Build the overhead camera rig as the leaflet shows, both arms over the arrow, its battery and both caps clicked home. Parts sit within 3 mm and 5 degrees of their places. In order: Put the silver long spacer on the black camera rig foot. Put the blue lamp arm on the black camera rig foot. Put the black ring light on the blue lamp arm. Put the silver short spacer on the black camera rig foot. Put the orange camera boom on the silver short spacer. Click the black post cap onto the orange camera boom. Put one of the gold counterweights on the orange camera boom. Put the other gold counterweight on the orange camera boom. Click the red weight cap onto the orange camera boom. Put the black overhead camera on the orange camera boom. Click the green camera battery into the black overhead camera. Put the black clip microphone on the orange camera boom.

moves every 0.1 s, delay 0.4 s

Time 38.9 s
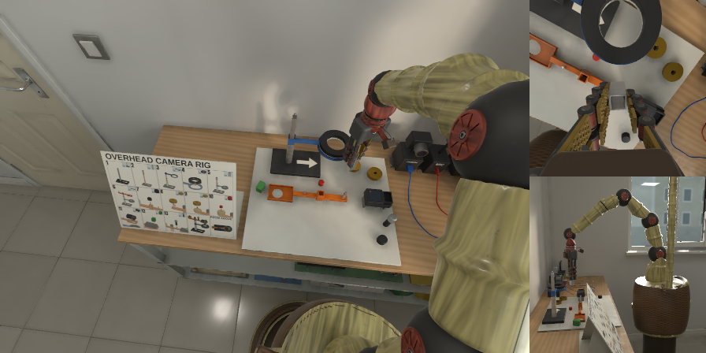C559 R568667376501600500593499537024e556542286

R459462524500514500500
R458465525500513501500
R459469524501512501500
R461473522501511501500
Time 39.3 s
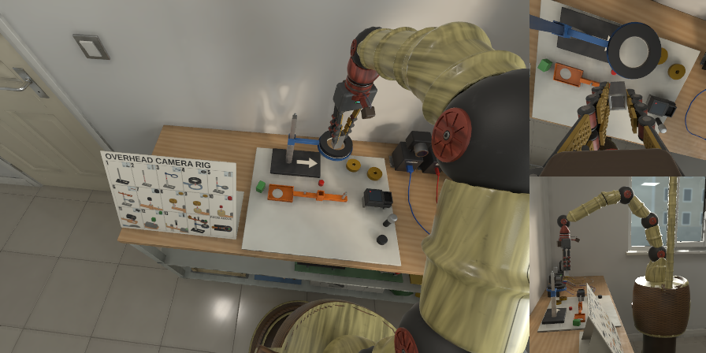C559 R552648385501600500598499518024e550541286

R465479519500510501500
R470485517500509501500
R478495513501507501500
R485503509501504500500
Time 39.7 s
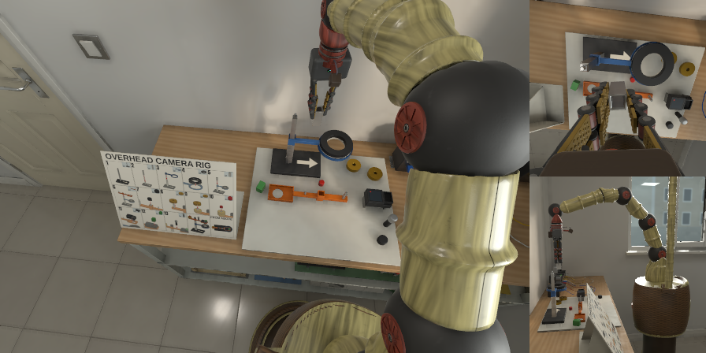C559 R535635396501600500600499499024e543544292

R493505503501502500500
R498503500
R501500498
hold
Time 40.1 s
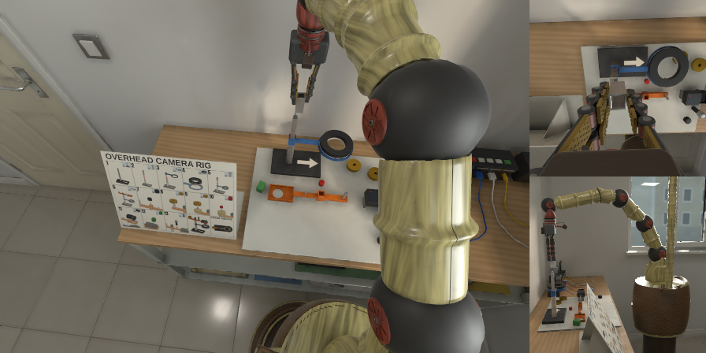C559 R525633402500600499599500489024e539548298

hold
hold
R501501498
R501503497499500501500
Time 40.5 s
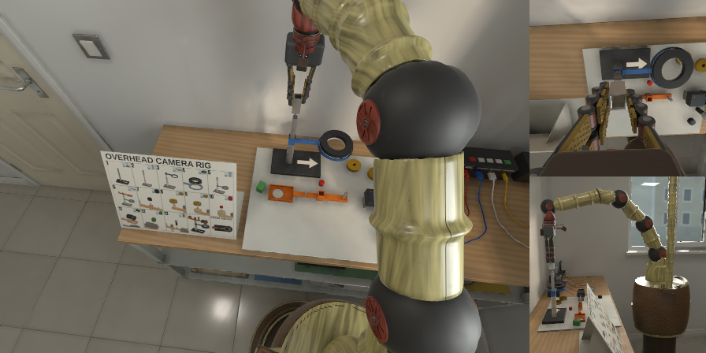C559 R524634403500600500599500488024e539548299

R501504497
R501504498
R501506498
R501509498
R501511498
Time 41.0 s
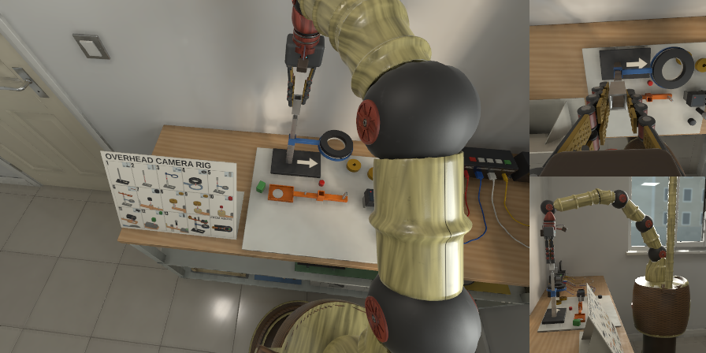C559 R524636403500600499599500488024e539549299

R501513498
R501518498
R500525498
R500531498
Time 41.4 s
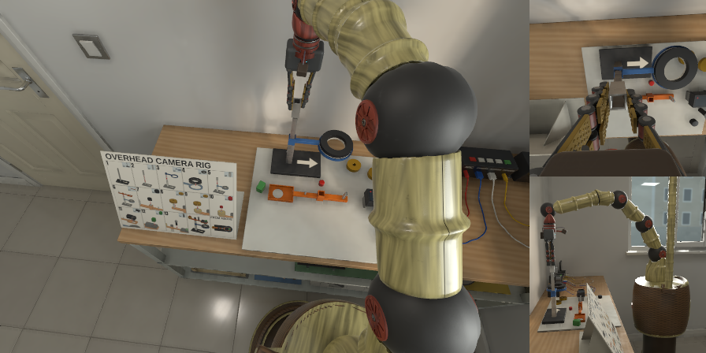C559 R524640402499600499599500488024e539550300

R500534498
R500531498
R500524498
R500516498
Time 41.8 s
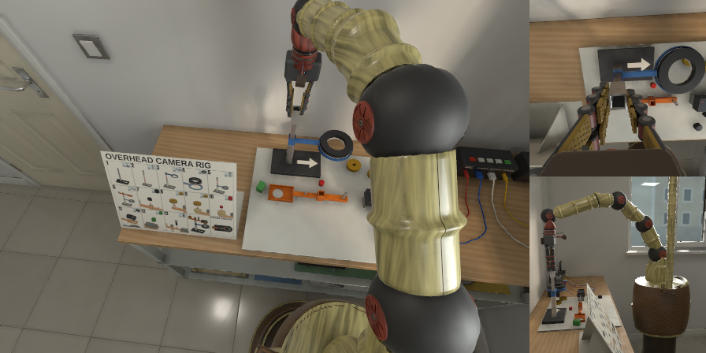C559 R524650402500600499599500488024e539552302

R500511498
R501506498
R501502498
R500499498500500500500
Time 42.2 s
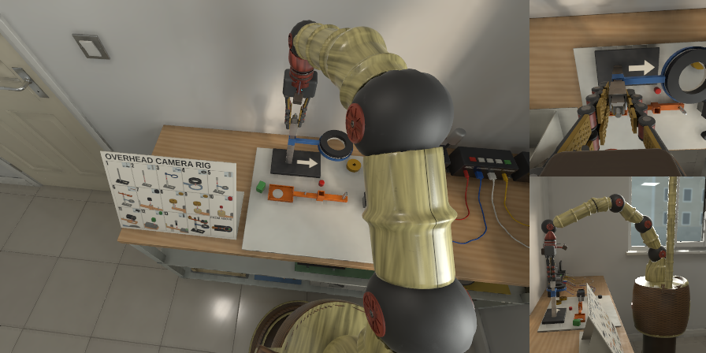C559 R524662402500600499599500488024e538555304

hold
hold
R501499499500500500517
hold
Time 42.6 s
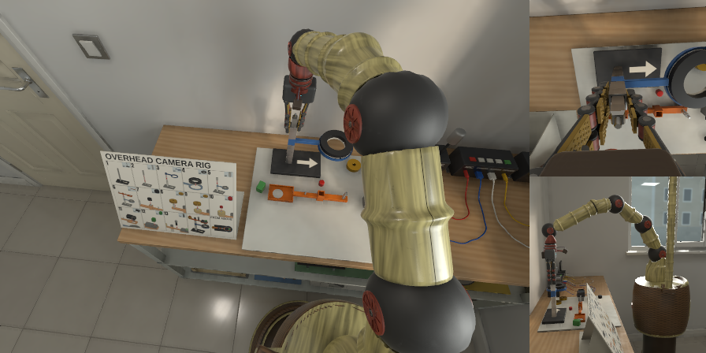C559 R524665402500600499599500488024e538556305

hold
hold
hold
hold
hold
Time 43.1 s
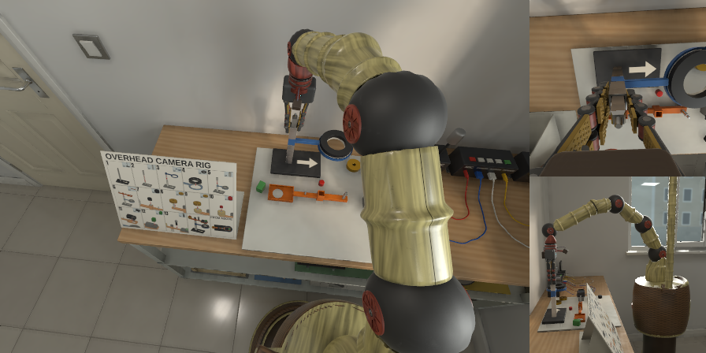C559 R524665403500600499599500488025e538556305

R500498498
hold
hold
hold
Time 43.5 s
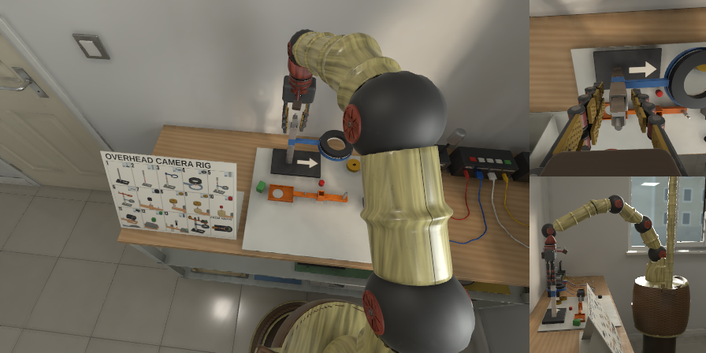C559 R524665402500600499599500488041e538556305

R501486498500500500495
R501473498
R501458498
R502453496
R505452489500505500500
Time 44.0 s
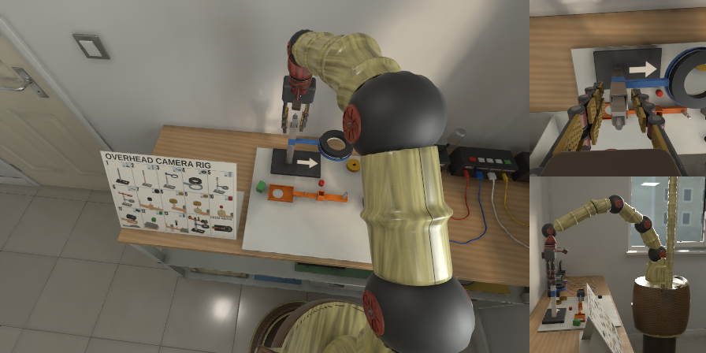C559 R524664402500600499599500488041e538555304

R509459479500513500500
R516478463499523500500
R522499452499532500500
R521522454499537500500
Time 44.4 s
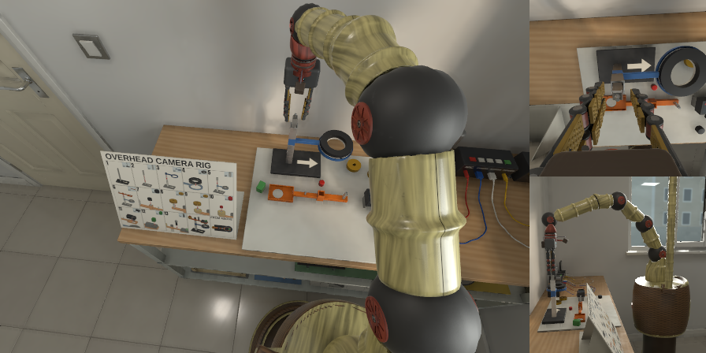C559 R525646401500600500599500486036e539549298

R517537462500538500500
R513551471499538500500
R511557476499537500500
R510559478500537500500e501509513
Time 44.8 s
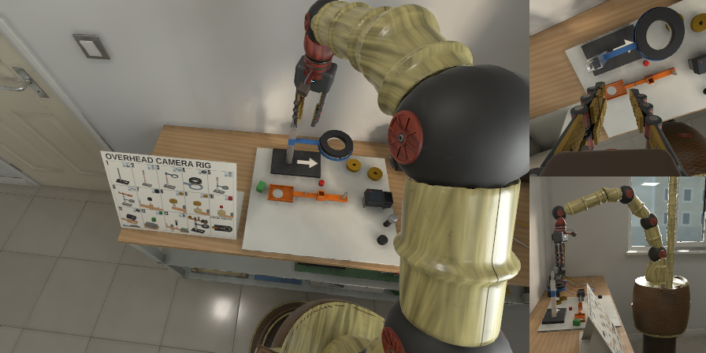C559 R532644384500600500584500445036e543540285

R510557477500536499500e501511514
R510552478500533499500e501513515
R509548480500530500500e502516516
R507541486501524500500e501515516
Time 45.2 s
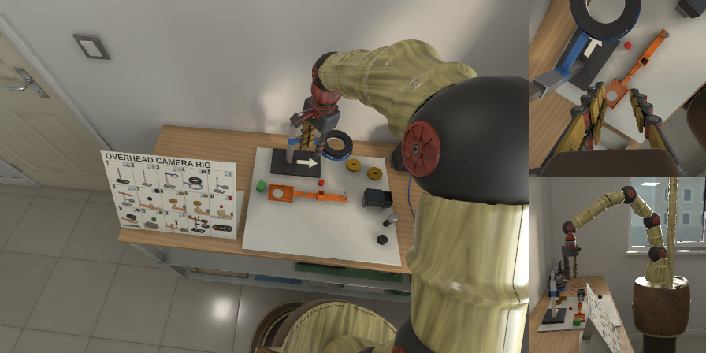C559 R537669373500600499542500409036e544542285

R505536489501518500500e500516517
R503530492500511500500e500515517
R501524495500505500500e499513516
R501514498501502500500
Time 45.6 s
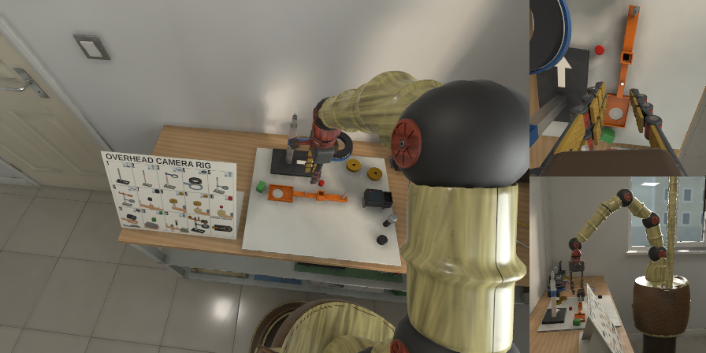C559 R540690366500600499499499400036e545547291

R501506498
hold
hold
hold
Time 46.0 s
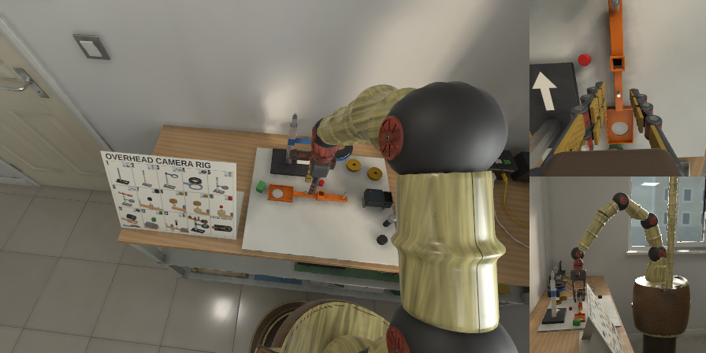C559 R541701364500600499488499401036e545551295

hold
R501507499
R502515498
R502521498
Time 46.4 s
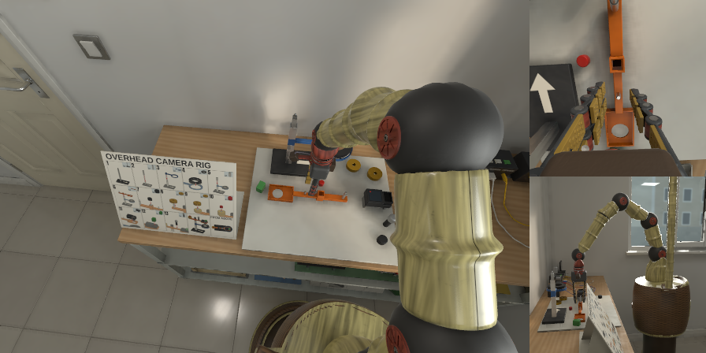C559 R541702364500600500488500401036e545552296

R501522499
R501520498
R500517498
R500510499
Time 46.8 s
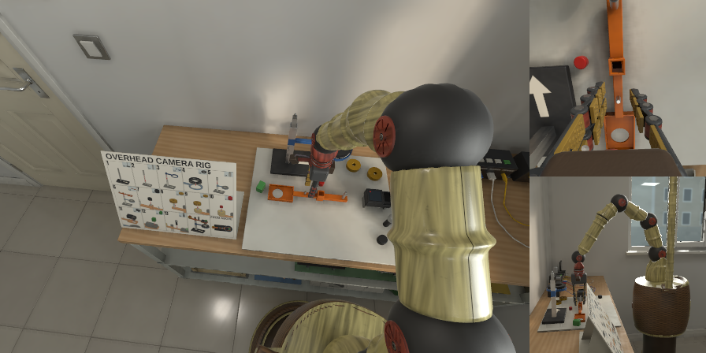C559 R542708364500600499488499401036e545555299

R500505499
hold
hold
hold
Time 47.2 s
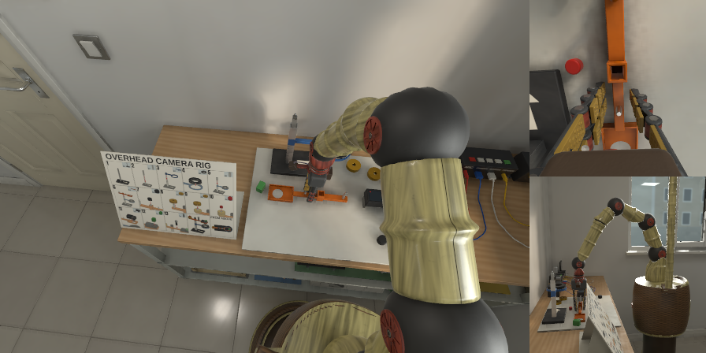C559 R541716363500600499488499401036e545560303

R501498499500500500470
hold
hold
hold
hold
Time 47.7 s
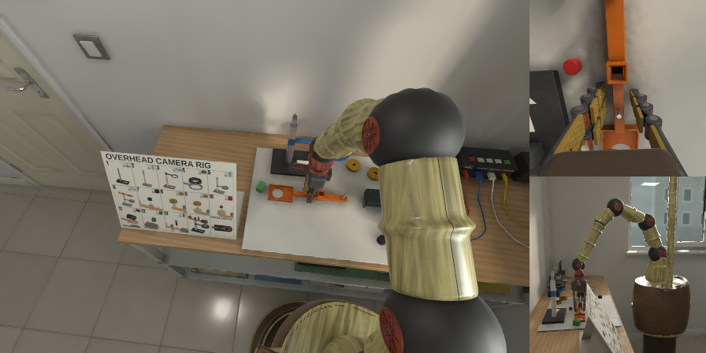C559 R542716364500600499488499401036e545560303

hold
hold
hold
hold
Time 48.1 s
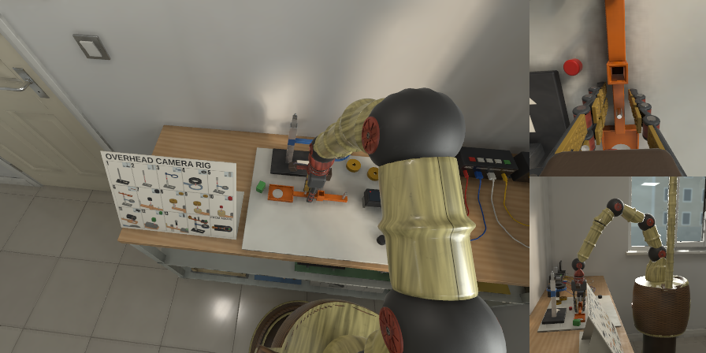C559 R542716364500600499488499401025e545560303

hold
R500493498
R500482498
R501470499
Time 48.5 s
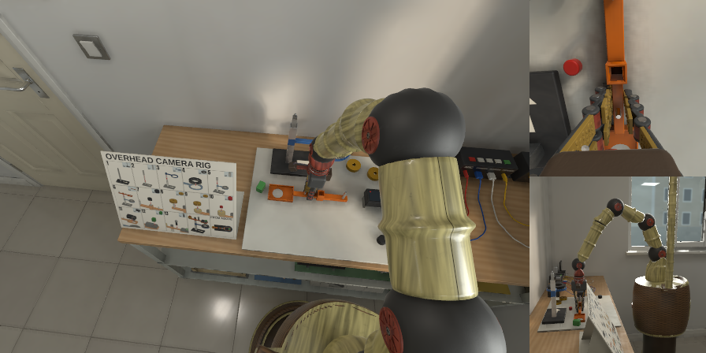C559 R542716364500600499488499401016e545560304

R502462498500497500500
R504457496500490500500
R506452495500480500500
R508450494500471500500
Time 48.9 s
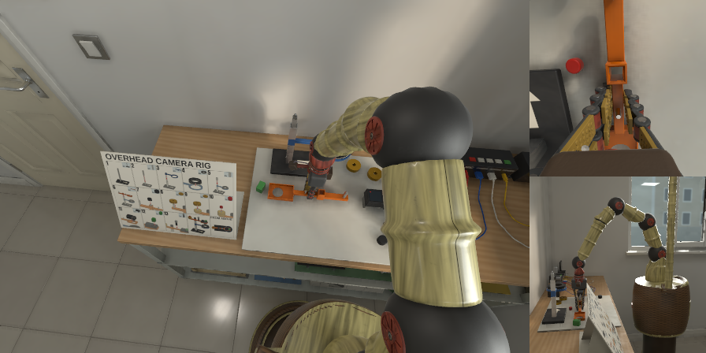C559 R542710363500600500488500401016e545556299

R510452493499466500500
R510452493499464500500
R510453492499464499500
R510453492500464499500
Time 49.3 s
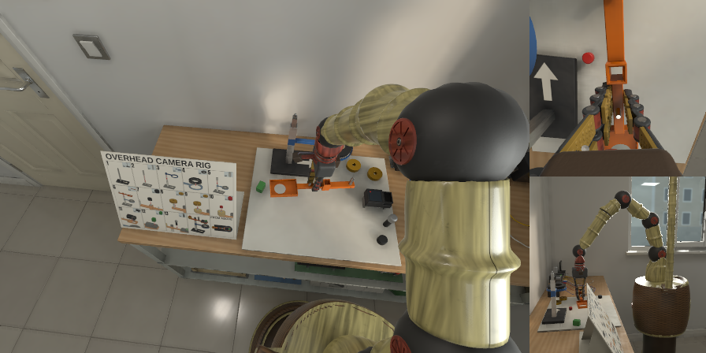C559 R544691362500600501515501401016e547546288

R510452492500464500500
R510453493500464500500
R509455495499464500500
R507458499499464500500
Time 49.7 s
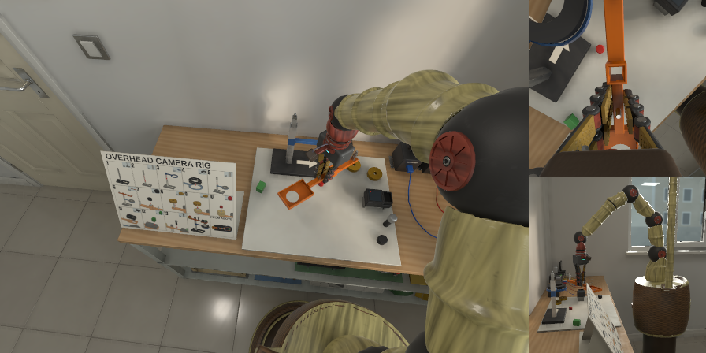C559 R548672359500600500563500423016e548537276

R505462503500464500500
R502467508500464499500
R498471512500464499500
R495475518500464500500
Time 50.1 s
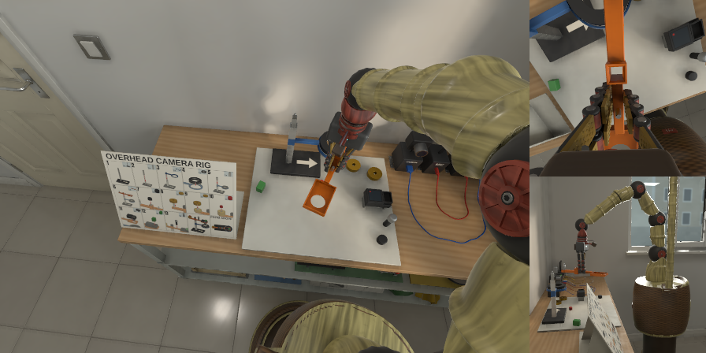C559 R551654358499600500594501466016e549532266

R493480522500464500500
R490484526500464500500
R487488530501464500500
R485492534501465500500
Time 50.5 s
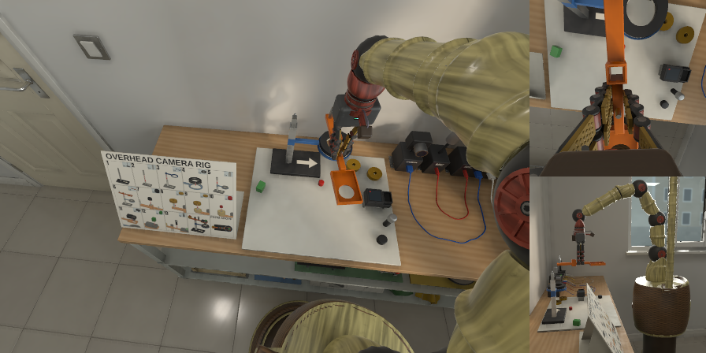C559 R550643362500600500599500513016e549531265

R483495538501465500500
R482498539501465501500
R483498538501467501500
R485499533501471501500
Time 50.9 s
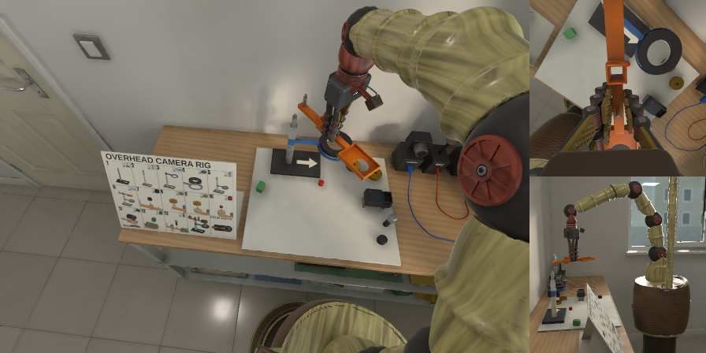C559 R545637377500600500574500567016e547535276

R487500528501475500500
R489503521502480500500
R493508514501486501500
R497509507501492501500
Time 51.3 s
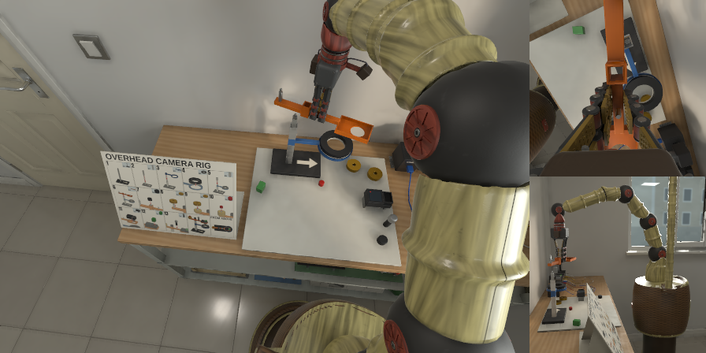C559 R538637393500600499534501594016e545542290

R500506502
R500502499
hold
hold
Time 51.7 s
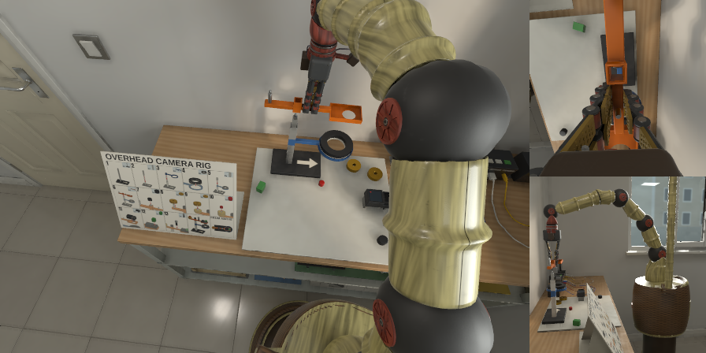C559 R534641400500600500512500599016e543547297

hold
R501500499500499500500
R501502498
R501503498
